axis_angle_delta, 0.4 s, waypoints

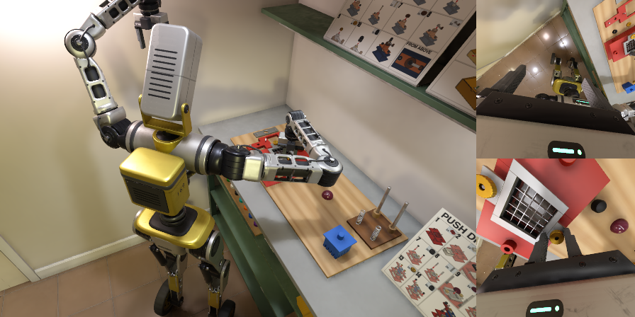R 409 -333 129, 0 0 -100, 11 -99 0, 32. L 343 211 567, 0 0 -100, 0 -100 0, 110. Base. Camera -580 -469 987, 70 27 -66, 36 -93 0

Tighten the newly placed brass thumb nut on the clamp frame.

right position: 0.0 0.0 0.0; rotation: 0.00 0.00 1.00 54.7
left position: 0.0 0.0 0.0
base: 0.0 0.0 0.0
